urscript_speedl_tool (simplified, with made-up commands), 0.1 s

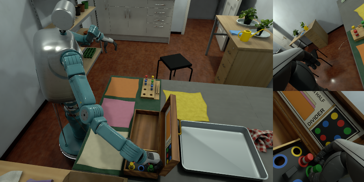R 76 855 405, 0 100 0, 99 0 14, 28, tips 15 25 124, 21 68 125, 4 68 125. L -218 700 1335, 8 100 4, -91 9 -41, 70, tips 15 -4 125, 21 -89 126, 4 -89 125. Base. Camera 927, 0 66 75, 100 0 0

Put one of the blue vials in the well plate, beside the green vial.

right: speedl(in_tool([0.022, -0.004, -0.120, 0.00, 0.00, 0.00]), a=5)
right: rq_move(180)
right: set_thumb([0.000, 0.000, 0.000])
right: set_index([0.000, 0.000, 0.000])
right: set_middle([0.000, 0.000, 0.000])
left: speedl(in_tool([0.000, 0.000, 0.000, 0.00, 0.00, 0.00]), a=5)
left: rq_move(69)
left: set_thumb([0.000, 0.000, 0.000])
left: set_index([0.000, 0.000, 0.000])
left: set_middle([0.000, 0.000, 0.000])
set_base([0.000, 0.000, 0.00])
